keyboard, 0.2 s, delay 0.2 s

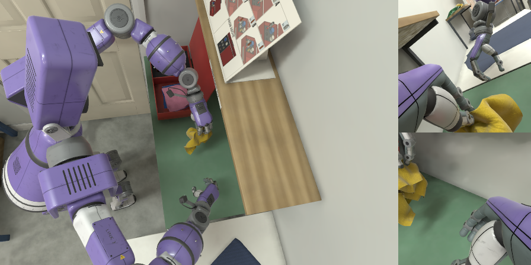R 111 986 147, -26 87 42, 85 0 52, 39, tips 15 20 125, 21 74 126, 4 74 125, -13 75 121. L 100 902 351, 13 96 -24, -45 28 85, 0, tips 16 -40 125, 22 -53 126, 1 -51 125, -13 -47 122. Base. Camera 1113, 10 93 36, 99 -11 0

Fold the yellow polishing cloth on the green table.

-
